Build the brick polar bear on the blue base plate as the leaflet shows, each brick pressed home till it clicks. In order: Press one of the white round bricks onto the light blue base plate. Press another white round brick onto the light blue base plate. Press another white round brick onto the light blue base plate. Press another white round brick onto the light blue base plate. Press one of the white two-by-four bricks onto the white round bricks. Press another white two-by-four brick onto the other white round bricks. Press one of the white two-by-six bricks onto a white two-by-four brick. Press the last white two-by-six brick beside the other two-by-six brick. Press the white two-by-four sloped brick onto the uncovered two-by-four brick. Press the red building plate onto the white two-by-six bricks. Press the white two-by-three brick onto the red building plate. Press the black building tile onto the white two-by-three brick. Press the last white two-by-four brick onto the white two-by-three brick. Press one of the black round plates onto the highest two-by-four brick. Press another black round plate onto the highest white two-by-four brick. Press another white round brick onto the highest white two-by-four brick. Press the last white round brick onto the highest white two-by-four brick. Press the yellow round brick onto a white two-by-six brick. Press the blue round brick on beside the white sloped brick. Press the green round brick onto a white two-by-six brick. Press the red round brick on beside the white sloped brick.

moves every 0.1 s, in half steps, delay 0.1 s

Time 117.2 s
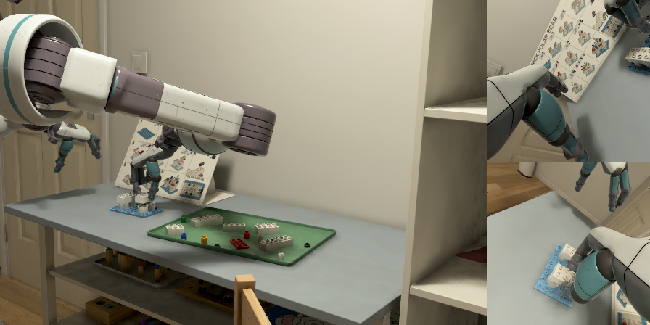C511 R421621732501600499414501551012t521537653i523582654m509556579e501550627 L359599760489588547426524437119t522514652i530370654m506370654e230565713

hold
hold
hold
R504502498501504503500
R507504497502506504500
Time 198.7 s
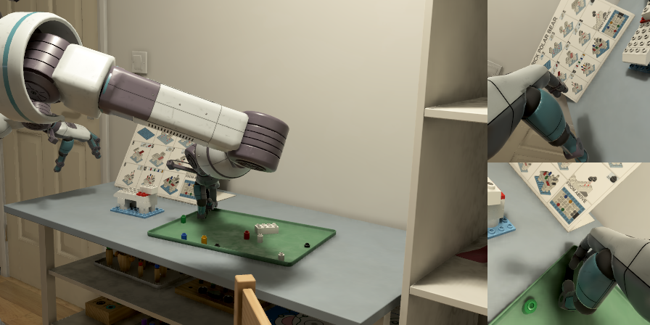C511 R468635723501600499516501599015t524533634i526581636m509554593e507551595 L359599760489588547426524437119t522514652i530370654m506370654e230564713

Rt500504499i501496499
Rm500500496
Rm500500496
hold
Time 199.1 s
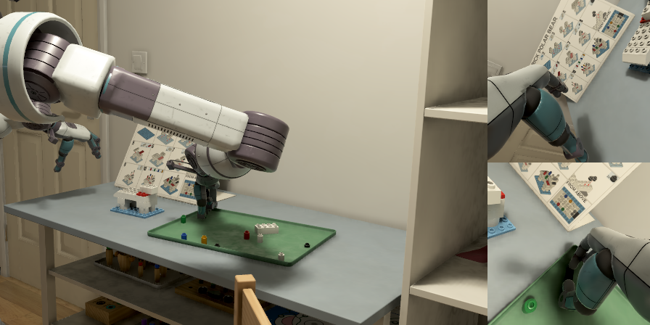C511 R468635723501600499516501599014t524534633i526581635m509554588e507551595 L359599760489588547426524437119t522514652i530370654m506370654e230564713

Rm500500497
hold
hold
R500494500
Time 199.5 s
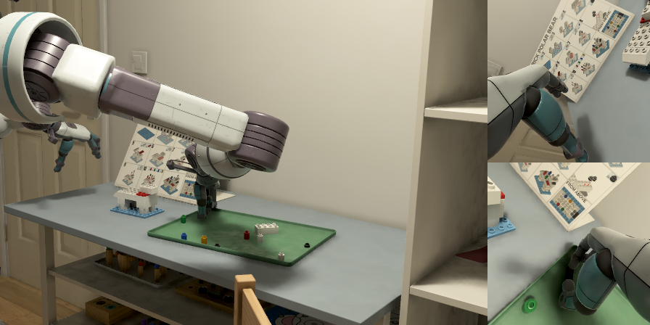C511 R468635723501600499516501599014t524534633i526581636m509554584e507551595 L359599760489588547426524437119t522514652i530370654m506370654e230564713

R500486500
R500482500t500504499i500495498
R498478499i500494498m500500498
R498466499500502500500
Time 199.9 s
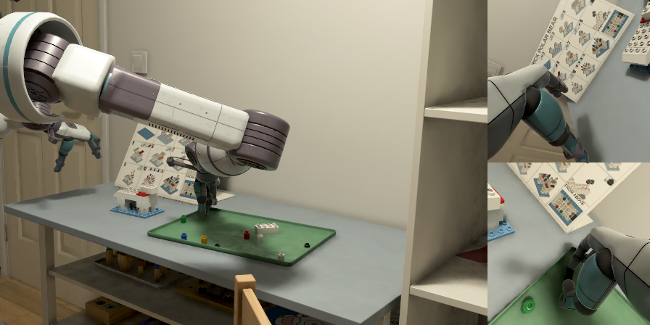C511 R468631723501600499517501599013t524534634i526580635m509554584e507550594 L359599760489588547426524437119t522514652i530370654m506370654e230564713

R497452501500504500500t500506498i501493498m500500497
R492436502500506500500
R482420503500510500500i501493497m500501497
R467416504500516500500e503482523
